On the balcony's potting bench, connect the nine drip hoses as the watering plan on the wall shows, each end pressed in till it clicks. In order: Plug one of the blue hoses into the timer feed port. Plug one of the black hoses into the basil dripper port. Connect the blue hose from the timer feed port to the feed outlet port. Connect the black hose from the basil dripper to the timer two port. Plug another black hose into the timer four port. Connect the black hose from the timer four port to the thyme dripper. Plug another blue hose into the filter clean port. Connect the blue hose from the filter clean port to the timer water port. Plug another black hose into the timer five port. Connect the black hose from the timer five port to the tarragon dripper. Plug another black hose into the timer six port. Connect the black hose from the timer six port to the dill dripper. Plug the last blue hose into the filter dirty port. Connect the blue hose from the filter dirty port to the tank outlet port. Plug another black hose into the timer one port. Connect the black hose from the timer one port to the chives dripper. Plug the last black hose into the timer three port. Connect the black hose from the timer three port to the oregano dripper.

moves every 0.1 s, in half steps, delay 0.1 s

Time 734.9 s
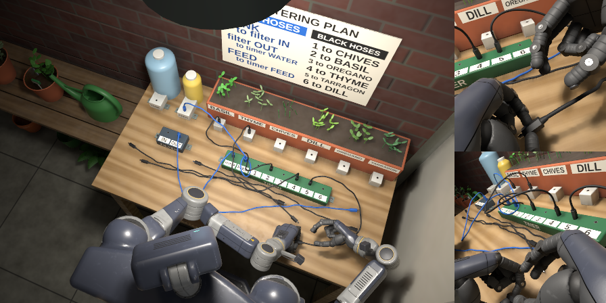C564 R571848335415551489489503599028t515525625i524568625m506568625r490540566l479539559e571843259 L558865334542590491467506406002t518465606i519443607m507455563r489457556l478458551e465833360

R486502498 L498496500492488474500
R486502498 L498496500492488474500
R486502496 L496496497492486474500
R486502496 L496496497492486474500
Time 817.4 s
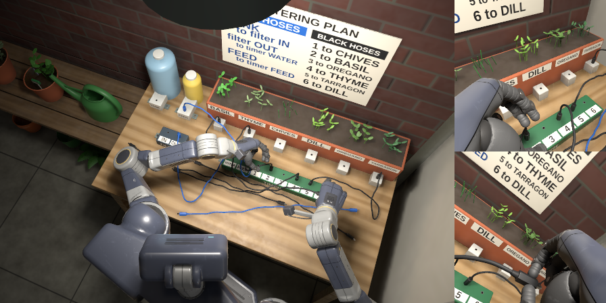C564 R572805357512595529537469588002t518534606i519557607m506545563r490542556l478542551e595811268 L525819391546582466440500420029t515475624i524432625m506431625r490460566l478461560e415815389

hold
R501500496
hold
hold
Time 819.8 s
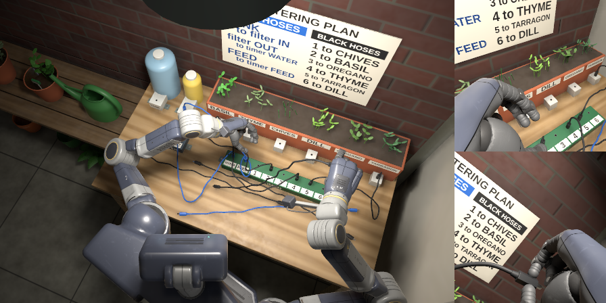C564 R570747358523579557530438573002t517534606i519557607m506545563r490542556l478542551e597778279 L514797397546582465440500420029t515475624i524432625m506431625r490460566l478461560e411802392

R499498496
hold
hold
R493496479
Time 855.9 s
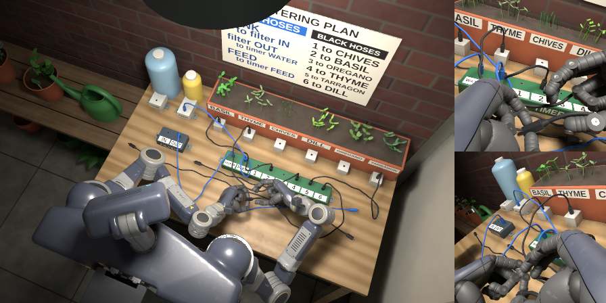C564 R522836368414551493493501600028t515525624i524568625m506568625r490540566l479539560e532851291 L516849368577563503504500400002t518465606i518442608m506455563r490458556l478458551e428830395

L498498500
hold
hold
R494508497503502496500t500501500
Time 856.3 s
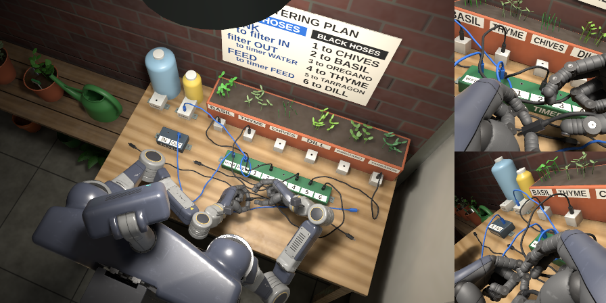C564 R522836368414551493493502600028t515525624i524568625m506568625r490540566l479539560e532852291 L516848368578562504505500400002t518465606i518442608m506455563r490458556l478458551e427832394

R491520495505504495500t500505499i500498499m500498499r500500499l500500499
R487524494507506493500t500502500i500497500m500497500r499500500l499500500
R489522494507506493500t500502500i500499500m500499500r500500499
R492512497t500505499i500498500m500498500r500500498l500500499
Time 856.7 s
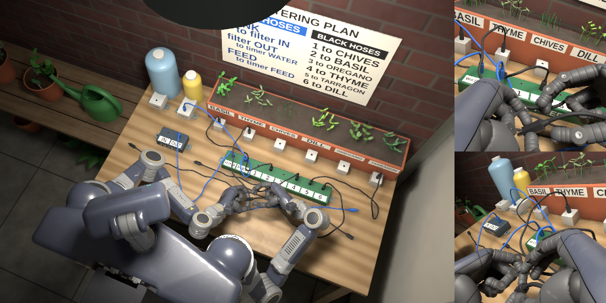C564 R520841367416555498497498600024t515528624i524566625m506566625r490540566l479539559e525854291 L516848368578562504505500400002t518465606i518442608m506455563r490458556l478458551e427831394

Rt500499500i500501500m500500501r500500501l501500500
R498500500t500504500i500498500m500498500r500501500l501500499
Rt499499501i500499500m500499500r500500501l500500501
Rt500502500m500498499
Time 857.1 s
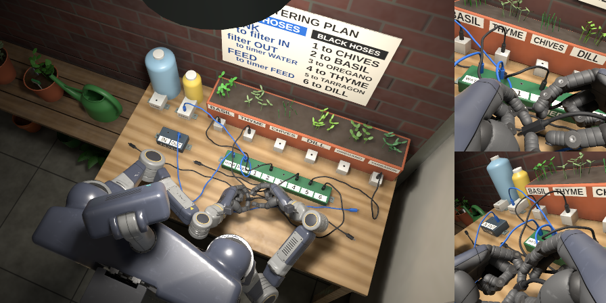C564 R520842367417555499497497600020t515530624i524565625m506565625r490540565l479539559e522856291 L516848368578562503505500400002t518465606i518442608m506455563r490458556l478458551e427831394

R496498497t500499500m500500501
Rt500499500m500501500
Rt500503500i500496500m500496500
Rm500495500
hold
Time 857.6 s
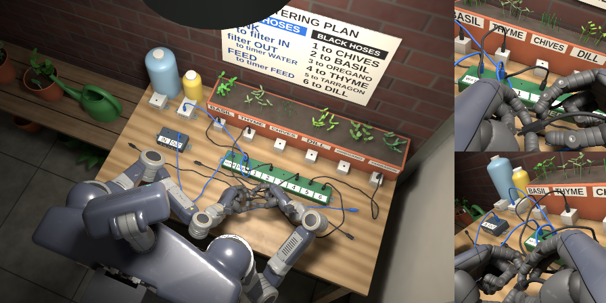C564 R520842367417556499497497600019t515530624i524564625m506564625r490540566l478539560e522856291 L516848368578562503505500400002t518465606i518442608m506455563r490458556l478458551e427831394

Rt500503500i500496500m500495500
Rt500503501m500495500
Ri500496501m500495500
Rt500504500i500496500m500495500
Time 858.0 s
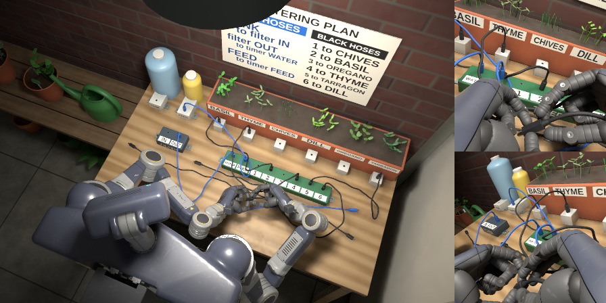C564 R520842367417555499497497600009t515534624i524559625m506557625r490540566l478539560e522856291 L516848368578562503505500400002t518465606i518442608m506455563r490458556l478458551e427831394

Rt500506500i500495500m500499500
Rt500503499i500494499
Rt500503499i500498500m500497499
Rt500507498i499496499m500493498r500500498l501500498
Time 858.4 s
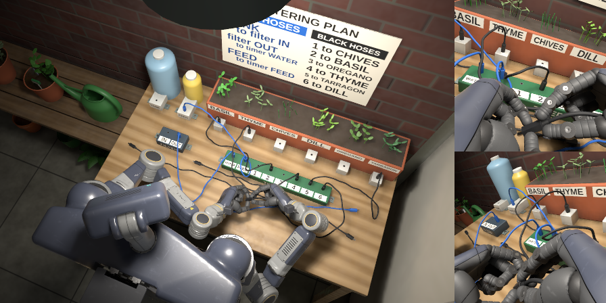C564 R520842367417555499497497600002t515537625i524553626m506556626r490540566l478539560e522856291 L516848368578562504505500400002t517465605i518442608m506455563r490458556l478458551e427831394

Ri499498499m500494498r500500497
Rt500506498l501500497
Rt500507498i499498499m499494498r500500497
Rl500500498
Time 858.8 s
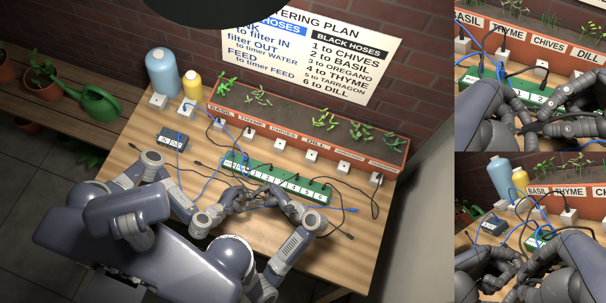C564 R520842367417556499497497600001t515538625i524553625m507555627r490540563l479539557e522856291 L516848367578562503504500400001t517465605i518442608m506455563r490458556l478458551e427832394

Rr500501498l500501498
Rm500494497r500501498
hold
hold
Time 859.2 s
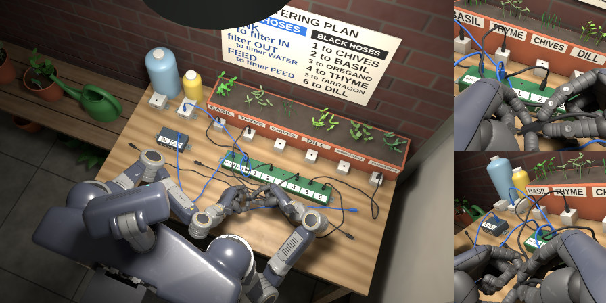C564 R520842367417556499497497600001t515538625i523553625m506554627r490541561l479540555e522856291 L516848367578562503505500400001t517465605i518442608m506455563r490458556l478458551e427832394

Rt500508498i500497499r500501499l500500499
Rr500501498
Rl500500499
Ri499497499 Lt501497499i501504498
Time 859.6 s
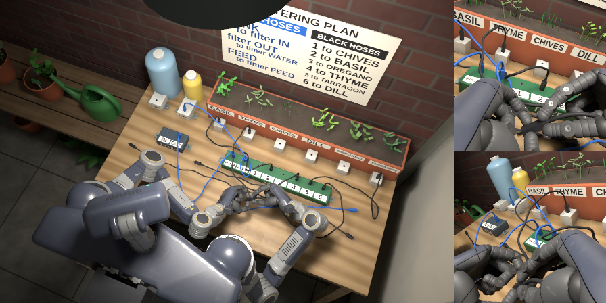C564 R520842367417556499497497600000t515538625i524553625m506555627r490542559l478540554e522856291 L516848368578562504505500400002t517465605i518442608m506455563r490458556l478458551e427832394

Lt500499500i500501500
Lt500501500i500499500
Rt500507498 Lt500503501i500497500
Rr500500501 Lt500504501i499496499
Lt500508500i499492500m500501502r500501502l500501501
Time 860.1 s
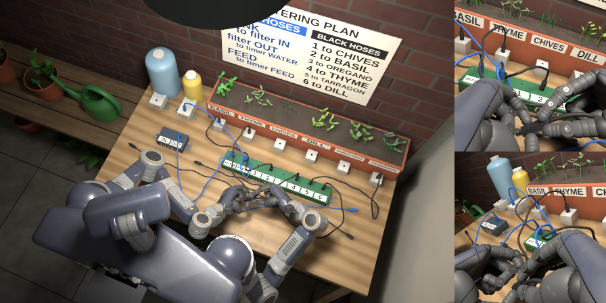C564 R520842367417556499497497600000t515539625i524553625m506553626r490542558l478540554e522856291 L516848368578562504505500400005t517467606i518440608m506455563r490458556l478458551e427831394

Rt500505498l500500501 Lt499515500i498486500m500501506r500501504
Lt499512501m500502507r500501503l501502505
Rr500500501 Lt499507500m500500506r500501506l500501504
Rm500497499 Lt500501500m500500503l500501503
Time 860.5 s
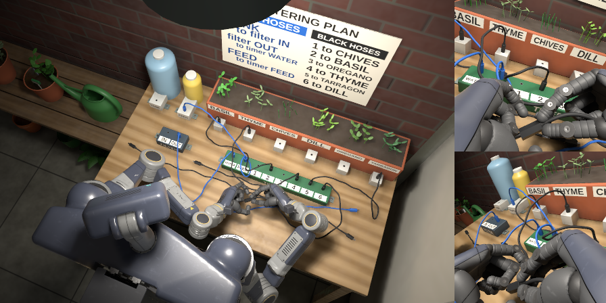C564 R520842367417555499497497600000t515539625i524553625m506551625r490542560l478540554e522856291 L516848368578562504505500400025t516481607i516426608m506457569r490459560l478460554e427831394

Lm500500504r500500504l500500502
Lm500499504r500500502
L494498499m500499505r500500502l501500502
R498496500 L484492498e488510496
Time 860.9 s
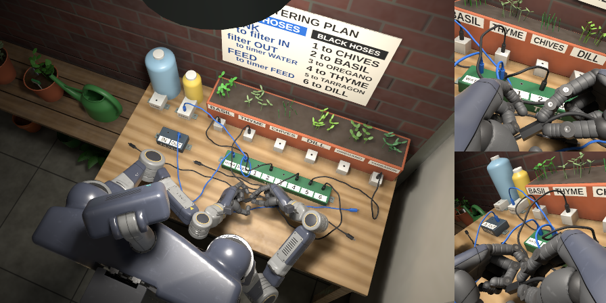C564 R520842367417555499497497600000t515539624i524553625m506551626r490542560l478540555e522856291 L516848368578562503504500400026t516481606i516425608m506456574r490460565l478460557e427831394

R498494500 L478484499m500500501l500500502e481518495
R498494500500502498500 L475476502500504502500m500500499e478512501
R502490502498508498500 L481472505502510502500m500500498
R507484505492516497500 L491468507504514503500
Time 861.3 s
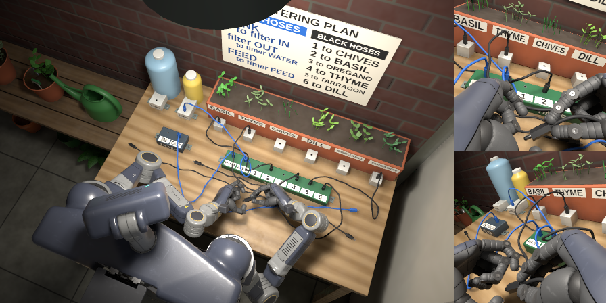C564 R520840367417556501500497600000t515539624i524553625m506551626r490542560l478540555e523855290 L511844368578563501501500400026t516481606i516425608m506456575r490460566l478461559e423833395

R511480510487524492500 L499470508503514505500
R514476512485530492500 L503474509501516504500
R516472513485532492500e526486492 L504478511501516504500
R516472513485532490500e534484491 L505480509501516504500
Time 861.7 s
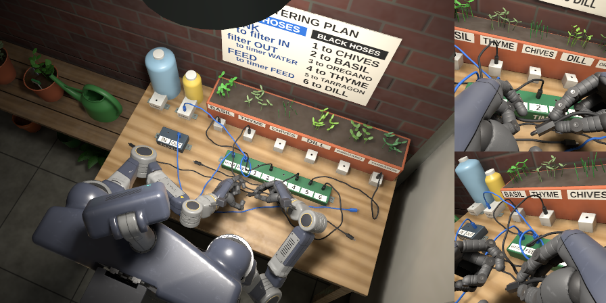C564 R524836371422562512521508597000t515539624i524553625m506551626r490542560l478540555e527854289 L512838370575566493489502401026t516481606i516425608m506456574r490460566l478461559e420829399

R516472515483532489500 L505482507501516504500
R516472515485534492500 L507486509503516505500
R516474517485534492500 L509490509503516505500
R519476519483532491500 L509490509501516504500e485478518
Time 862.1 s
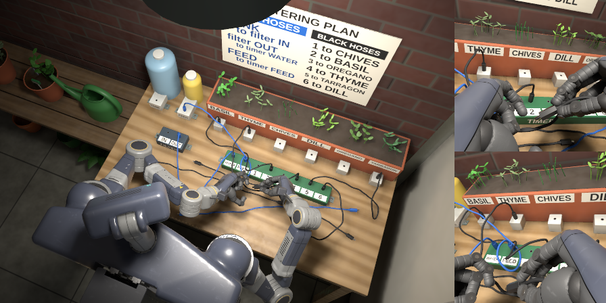C564 R528831374430568522543515589000t515539624i524553625m506551626r490542560l478540555e534850289 L514836371571569486478503402026t516481606i516425608m506456574r490460566l478461559e418827402

R523478522483532491500 L509492509502516502500e485478516
R529482525485534492500 L511496510502516502500
R532486527485534490500 L511498508501516504500
R536490532483532489500 L511496508503514505500
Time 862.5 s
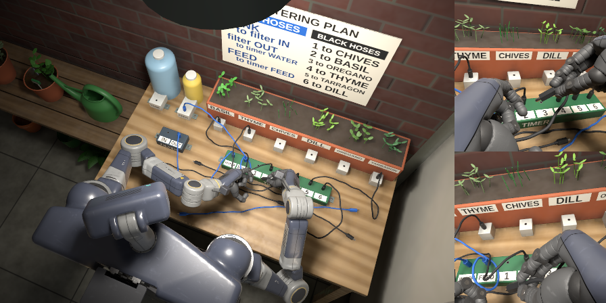C564 R535827380442576529565522573000t515539624i524553625m506551626r490542560l478540555e545843293 L516835373567571478466503406026t516481606i516425608m506456574r490460566l478461559e415823405

R539494534483532491500 L511498508503516505500
R541494537485532492500 L513498510501516504500
R541496537485534490500e540450543 L513498510501516504500
R541496537483534489500 L511498508501516504500
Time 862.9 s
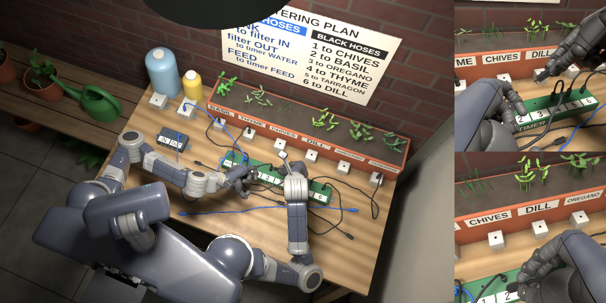C564 R546826389457584532584524548000t515539624i524553625m506551626r490542560l478540555e558830304 L520835376560574471453503412026t516481606i516425608m506456574r490460566l478461559e413818408

R543494537483532491500 L511498508502516502500e494476511
R543494539485532492500 L511498508504516503500
R541498539485532490500 L511500508503516505500
R541500539483532489500 L513502510501516504500
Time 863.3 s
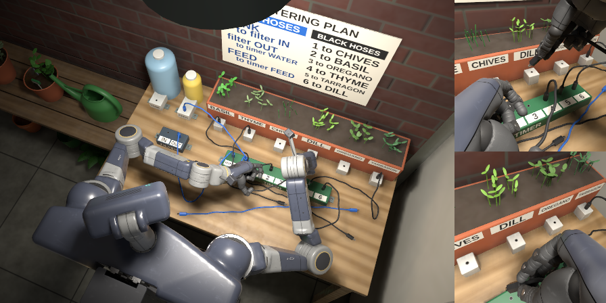C564 R555826397469590531594523526000t515539624i524553625m506551626r490542560l478540555e562822313 L522835377555576466444503417026t516481606i516425608m506456574r490460566l478461559e412814410

R541502539483534489500 L513504510501516504500
R539508538485534490500 L511506508503514505500
R539516538485532490500e496464556 L511510506503514505500
R538524540483532489500e489468557 L513514506501516504500
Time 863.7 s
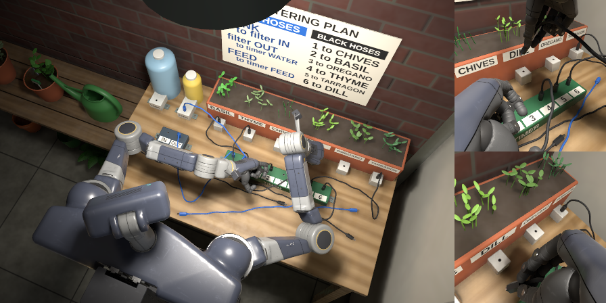C564 R565828406483595525598518499000t515539624i524553625m506551626r490542560l478540555e563814326 L525836379548579461435502424026t516481606i516425608m506456574r490460566l478461559e412811411

R536532540483532489500e480474562 L513518508502516502500
R534540540485532492500e474480563 L511522510502516502500
R531546537487530492500e471486560 L509526507501514504500
R524556530489526492500t500506498e470494552 L509526505501512504500
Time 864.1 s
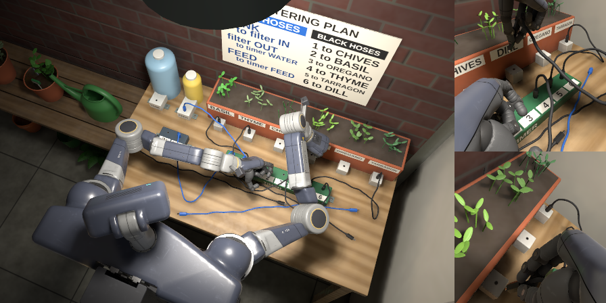C564 R574836415495599516596509473000t515539624i524553625m506551626r490542560l478540555e559808338 L528841381540580456426501433026t516481606i516425608m506456574r490460566l478461559e413808412

R517560519491518493500 L508524503502510502500
R507556509 L504520503502508500500
R500540502500502498500t500505499 L502512500
R498518498
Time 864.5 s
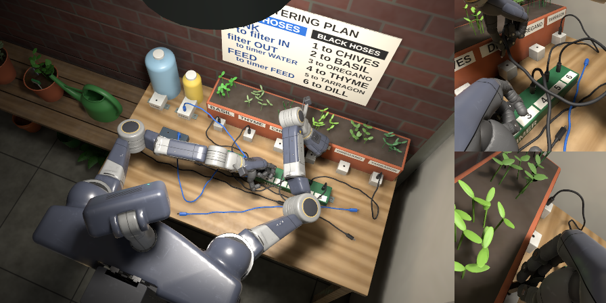C564 R578849419500599511593504462000t515539624i524553625m506551626r490542560l478540555e554809346 L530846383536582454421500438026t516481606i516425608m506456574r490460566l478461559e415808411

L498500498
hold
hold
hold
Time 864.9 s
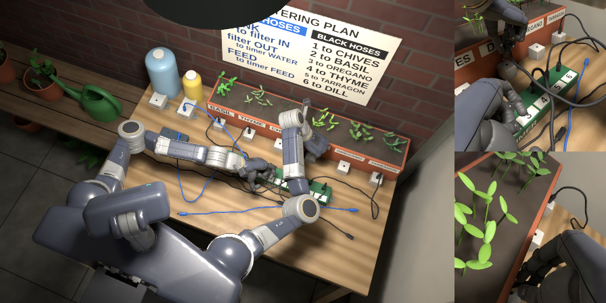C564 R578850419500599511593504462000t515539625i524553625m506550625r490542560l478540555e553810346 L530847382536582455421500438026t516481606i516425608m506456574r490460566l478461559e415809411

hold
L496500497
R497496495
hold
hold
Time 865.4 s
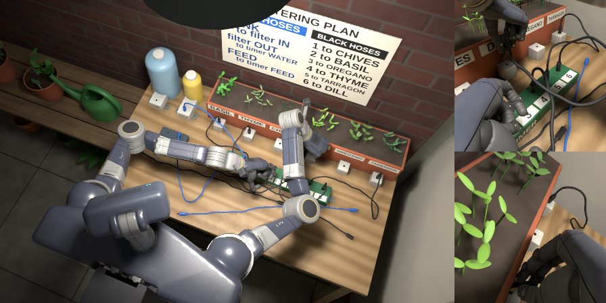C564 R578850419500599511593504462000t515539625i524553625m506550625r490542560l478540555e553810346 L530847382536582455421500438026t516481606i516425608m506456574r490460566l478461559e415809411

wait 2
R496502497494500499500
R495506495490500497500
R493508493490500497500
R493506493490500497500
